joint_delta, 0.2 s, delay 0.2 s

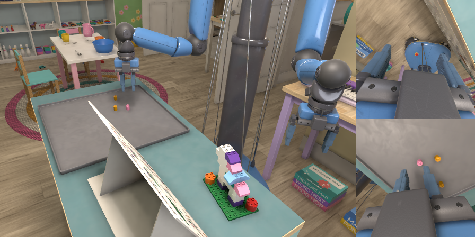R joints 50 -5 114 5 -108 -71, 304 -450 919, 8 4 -100, 39 -92 -1, 31. L joints 2 10 100 0 -110 -2, 491 228 935, 0 0 -100, 0 -100 0, 94. Torso joints 771. Base. Camera 1198 21 1394, -82 -23 -53, -29 96 4

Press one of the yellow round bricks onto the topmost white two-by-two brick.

R628556405462527386500
